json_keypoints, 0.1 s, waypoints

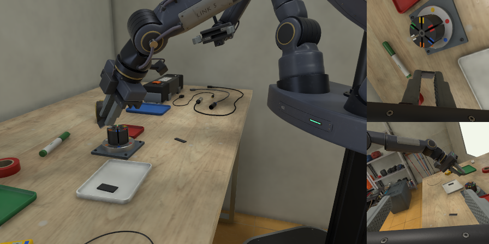R 325 -310 281, 57 82 -7, 77 -56 -30, 110. L 693 -32 114, 37 -37 -85, -31 81 -49, 19. Camera 712 614 319, -28 -90 -33, -95 30 1
{"right": {"points": [256.1, -407.9, 289.6, 274.4, -273.1, 300.5, 374.7, -346.3, 262.1]}, "left": {"points": [648.0, 12.9, 215.7, 686.7, -16.1, 104.1, 698.8, -47.6, 123.3]}}

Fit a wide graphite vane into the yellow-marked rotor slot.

{"right": {"points": [256.1, -406.9, 289.9, 274.4, -272.1, 300.6, 374.7, -345.4, 262.4]}, "left": {"points": [641.2, 6.5, 222.7, 675.6, -32.3, 113.3, 693.8, -53.2, 131.4]}}
